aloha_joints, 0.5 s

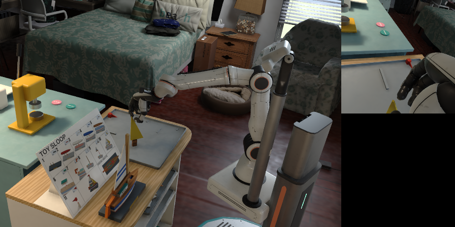R joints -40 2 104 -44 50 66, 567 357 166, 8 29 -95, 97 -26 0, 11, tips 24 44 155, 25 90 157, 9 62 106, -14 57 94, -30 55 85. Torso joints 405. Base. Camera -617 1375 1070, 59 -65 -48, -70 -71 9
[-0.698, 0.043, 1.814, -0.776, 0.864, 1.146, 0.08, 0.024, 0.044, 0.155, 0.025, 0.090, 0.157, 0.009, 0.062, 0.106, -0.014, 0.057, 0.094, -0.030, 0.055, 0.085, 0.405, 0.000, 0.000, 0.000]

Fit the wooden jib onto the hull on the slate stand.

[-0.700, 0.045, 1.826, -0.787, 0.850, 1.176, 0.08, 0.024, 0.044, 0.155, 0.025, 0.089, 0.157, 0.008, 0.062, 0.105, -0.014, 0.057, 0.094, -0.030, 0.055, 0.085, 0.405, 0.000, 0.000, 0.000]
